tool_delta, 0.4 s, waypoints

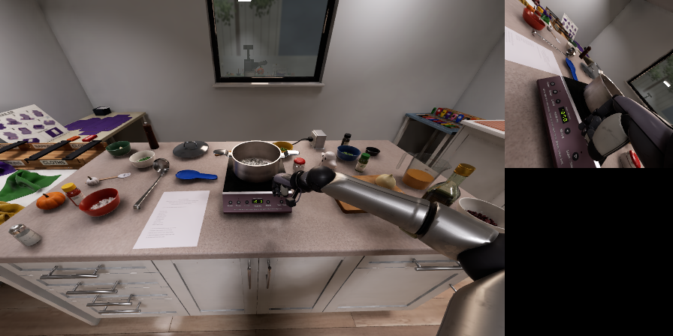R 81 422 434, -18 97 15, -55 -23 81, 0, tips 18 37 68, 15 39 104, 5 37 63, -8 34 56. Base. Head -6 35. Camera 1464, 0 58 82, 100 0 0

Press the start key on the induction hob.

R454487537479508458500t500500501i500500500m500500500r500500501 B500500500
